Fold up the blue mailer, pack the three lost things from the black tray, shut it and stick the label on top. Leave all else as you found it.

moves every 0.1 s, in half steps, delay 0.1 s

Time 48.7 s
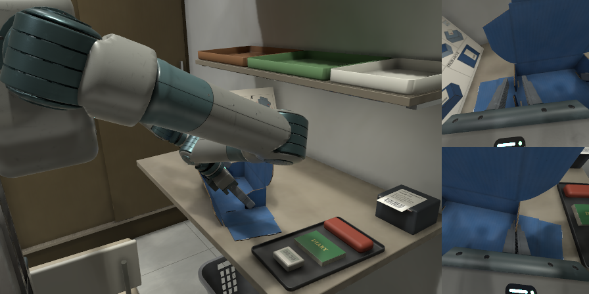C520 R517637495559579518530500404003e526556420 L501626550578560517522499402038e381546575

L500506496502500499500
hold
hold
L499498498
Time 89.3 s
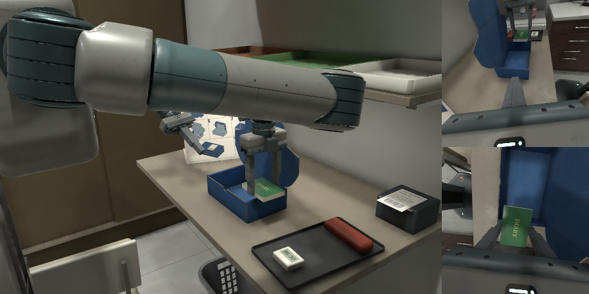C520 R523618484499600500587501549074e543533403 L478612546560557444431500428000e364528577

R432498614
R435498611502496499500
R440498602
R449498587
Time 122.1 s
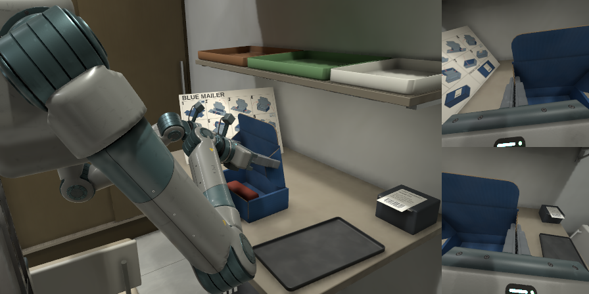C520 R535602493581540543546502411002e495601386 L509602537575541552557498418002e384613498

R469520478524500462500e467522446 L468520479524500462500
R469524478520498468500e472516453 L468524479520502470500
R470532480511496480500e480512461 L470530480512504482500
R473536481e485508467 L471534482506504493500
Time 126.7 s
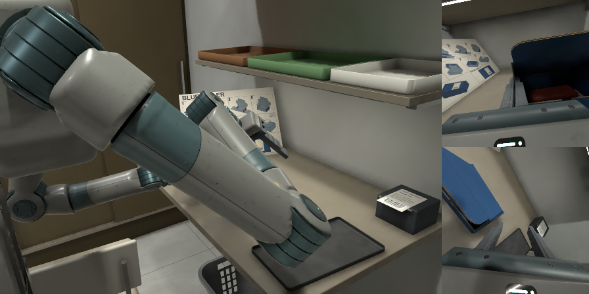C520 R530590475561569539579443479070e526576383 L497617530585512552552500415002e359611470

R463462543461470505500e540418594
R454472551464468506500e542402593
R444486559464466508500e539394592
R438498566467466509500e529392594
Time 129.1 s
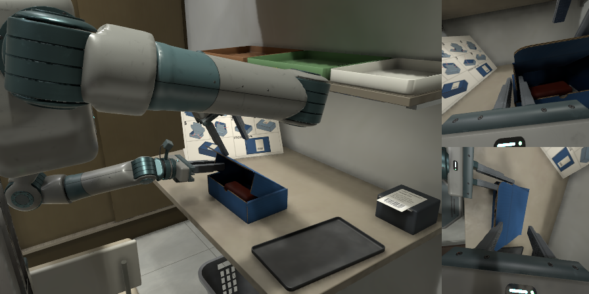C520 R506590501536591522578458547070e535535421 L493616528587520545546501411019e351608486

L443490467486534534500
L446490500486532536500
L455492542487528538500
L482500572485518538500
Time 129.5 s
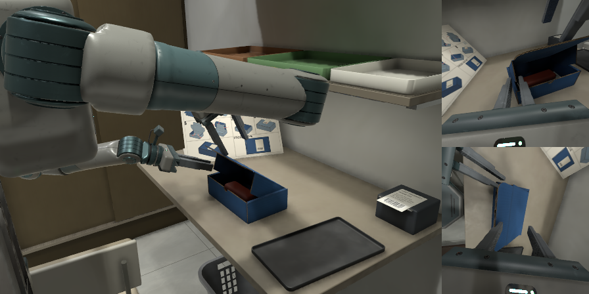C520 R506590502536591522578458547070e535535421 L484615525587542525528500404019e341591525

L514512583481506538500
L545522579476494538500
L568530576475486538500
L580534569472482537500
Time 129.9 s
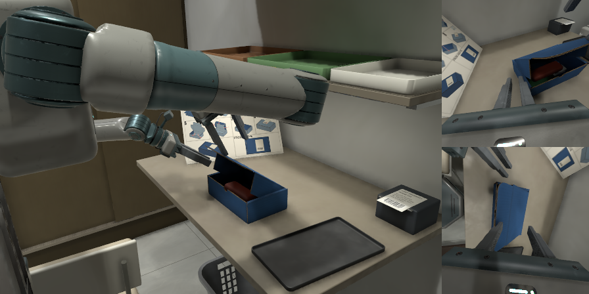C520 R506590502536591522578458547070e535535421 L485617537579559517524496403019e349581543

L585536565472480537500
L582532553472482537500
L577528540473486539500
L572526523473492539500
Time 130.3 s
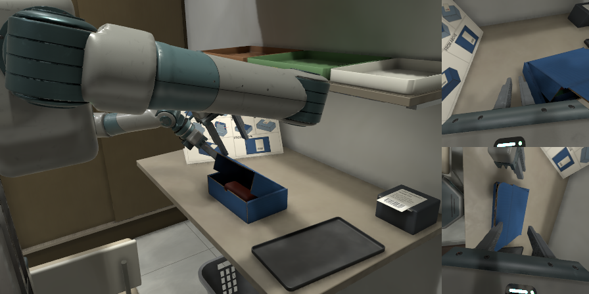C520 R506590502536591522578458547070e535535421 L498624548563576514535488407019e372582551

R497500497 L568524513471494540500
R492514490499500503500 L566524508471496540500
R482532482496500506500 L565522506471496540500
R475552476493500509500 L564522502471498540500
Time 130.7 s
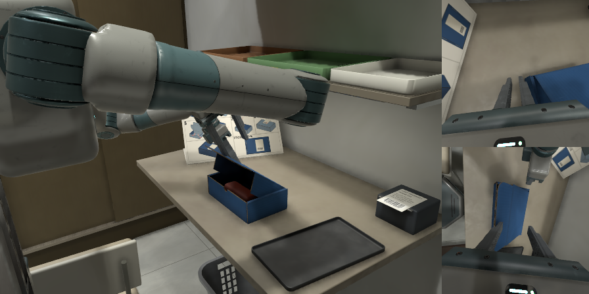C520 R506591501535591521578459547069e534537421 L511629552542591501543481412019e402580552

R471566475492500512500 L563520496470498538500
R469578476491500515500 L560516472466500527500
R471586477492500516500 L557512443461502511500
R475588480492500516500 L552510414458502498500
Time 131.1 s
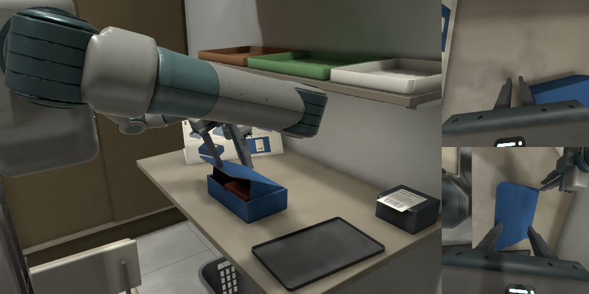C520 R502600499530594518580465548069e533542419 L520633552525596487548476415019e419576550

R479586485492500516500 L547508399457502489500
R485578489491500515500 L544506391456502488500
R490570491492500512500 L540506391455504486500
R496560495496500506500 L527506403460504486500
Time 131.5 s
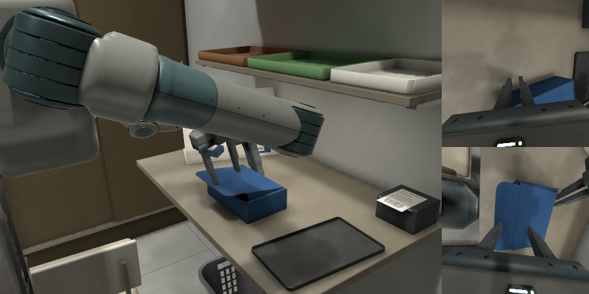C520 R499614496521597513583475550069e531550417 L528634537526589464546455423019e427579544

R501550497503500497500 L514504419468502485500
R504538498509500485500 L506500446478500487500
R504526500515500474500 L499500470
R508516503521500466500
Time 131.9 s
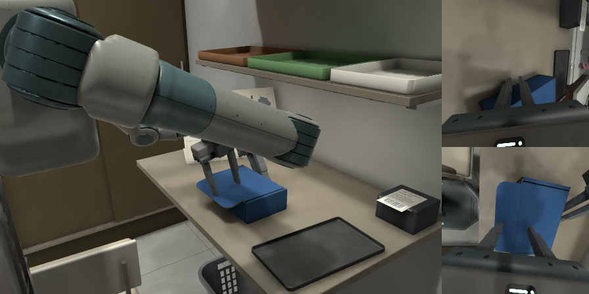C520 R498623496521597513583476550070e529555416 L532636524532578447541438433019e428584538

R513514506522500463500
R516510507522498463500
R516506507521500466500e490510508
R508502503509500485500
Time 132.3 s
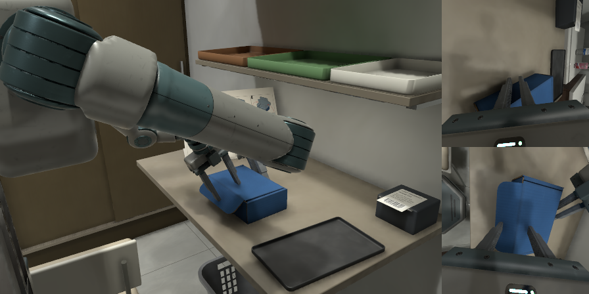C520 R500625497538590523577456546070e527558416 L532636522533577445540436434019e427585537

R500500496496500506500
R495496493485500526500
R492490490479500534500
R490486491479500534500
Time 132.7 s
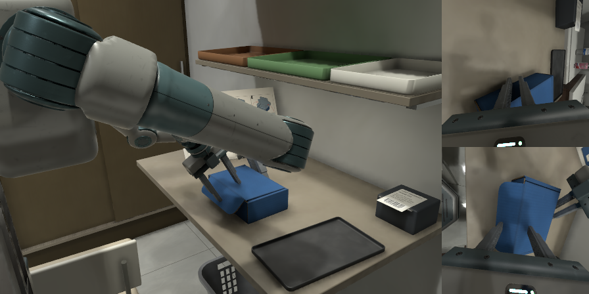C520 R500625497539589524576454546070e527557416 L532636522533577445540436434019e427585538

R488484492484500530500
R488486492486500525500
R488486492487500522500
R491490493491500515500
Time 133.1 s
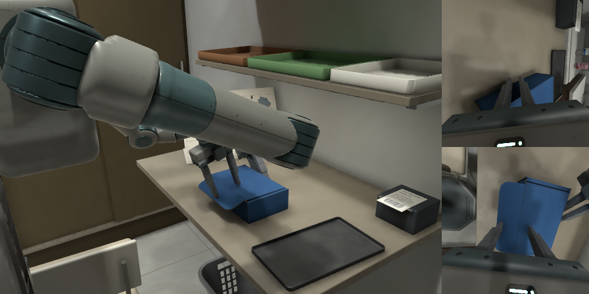C520 R498623496522597514583474550070e529555416 L532636522533577445540436434019e427585538

R496494495495500509500
hold
hold
hold
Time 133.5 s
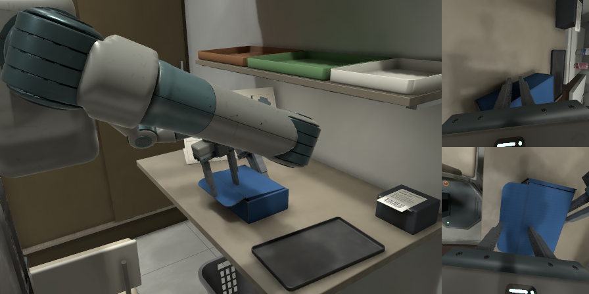C520 R497622495516598509584482551070e529555416 L532636523533577445540436434019e427585538

hold
R499498498
R499498498500500500534
hold
hold
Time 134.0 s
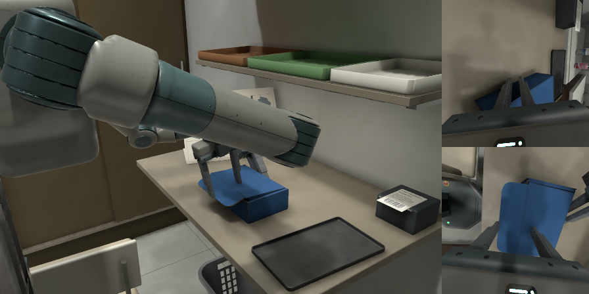C520 R497622496516598509584482551104e529554416 L532636522533577445540436434019e427585538

hold
R499502498503500497500
R501512497508500488500
R506518500509500485500
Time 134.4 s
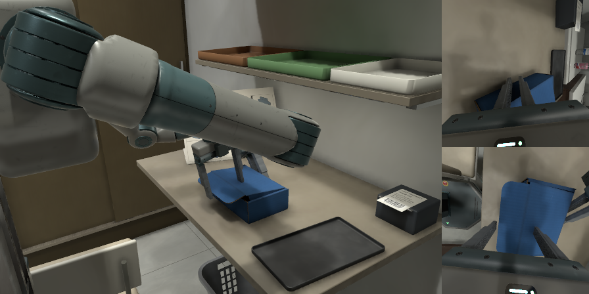C520 R497622496517598510584480551104e529554416 L532636522533577445540436434019e427585538

R515516505
R518508508506500493500
R518500508505500491500
R516494507505500491500
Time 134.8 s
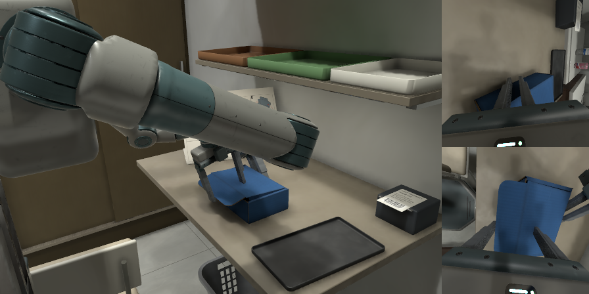C520 R499625497523596514582473550104e529556415 L532636523533577445540436434019e427585538

R516488508506500489500
R519484510
R522482513505502491500
R528478517
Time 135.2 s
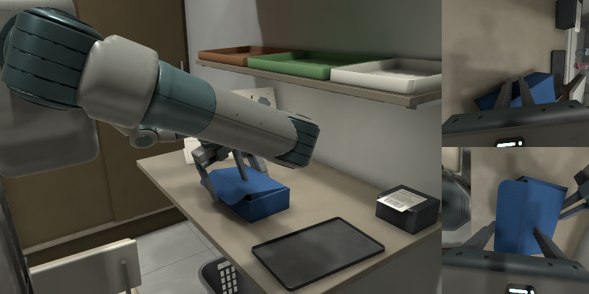C520 R501624498527595516581468550104e529555416 L532636523533577445540436434020e427585538

R536478520
R541478522501502502500
R545480525499502507500e511472506
R547486526494502511500
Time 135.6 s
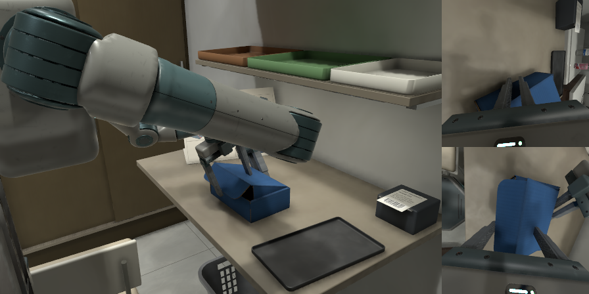C520 R505620500528594517580467550105e530553416 L533636524533577445540436434019e428584538

R547494526493502514500
R539502521490502519500
R525508514489502522500
R514510507487502522500
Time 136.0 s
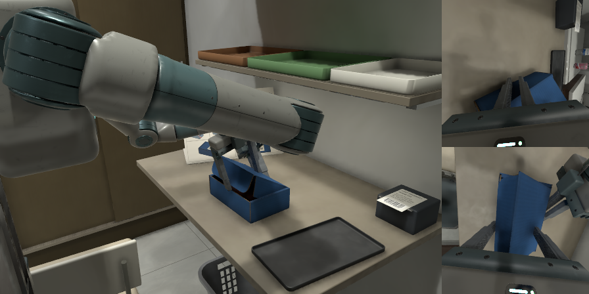C520 R512619504521597512583476551104e531549418 L532635523533577445540436435019e428585538

R505514502488502524500
R499518498488500524500
R491520495488500524500
R487520490487500522500
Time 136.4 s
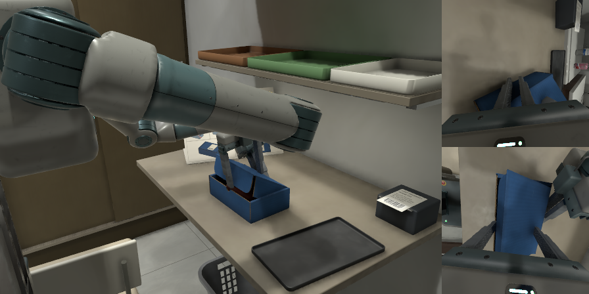C520 R514620505511599506585487551105e531548419 L532635523533577445540436435019e427585538

R482520488487500522500
R482516488487500522500
R482512488489500520500
R482510488490500519500
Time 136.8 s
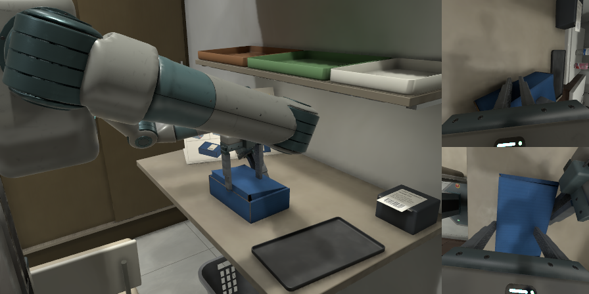C520 R512622504501600500586499552104e529549420 L532636523533577445540436435019e427585538

R485510489490500517500
R487510490491500515500
hold
R491500493495500509500
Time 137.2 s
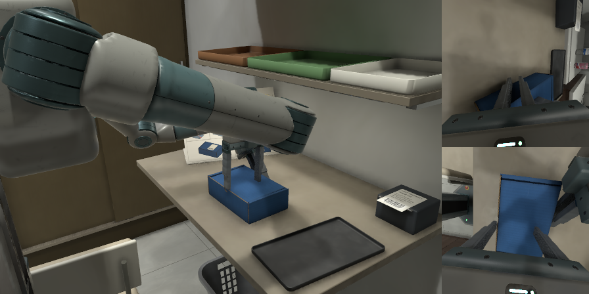C520 R511623503494600496586507551104e528550422 L532636522533577445540436434019e427585538

R491482493
R493472492
R493474494
hold
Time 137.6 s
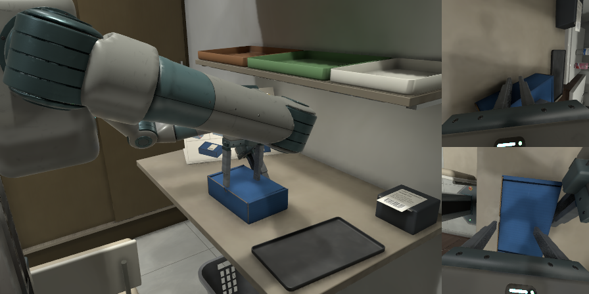C520 R510620503492600495585510551104e528549422 L532636522533577445540436435019e427585538

hold
hold
hold
R507482486506500493460 L490480528494498496480
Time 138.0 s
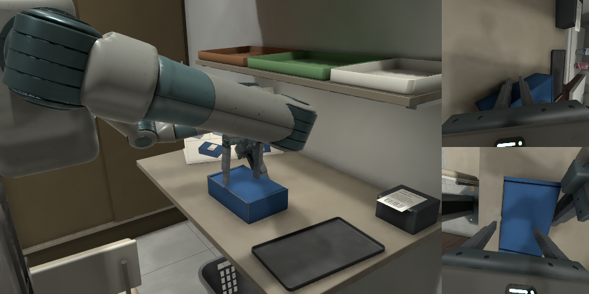C520 R510619503491599494585511551104e529548422 L532636522533577445540436434019e427585538

R516468476510498487460 L482464557489498489500
R531458464515498479460 L474452573494500481500
R539460458518496475468 L472452563506506472500
R550470454518496475500e543478431 L471456551519510466500
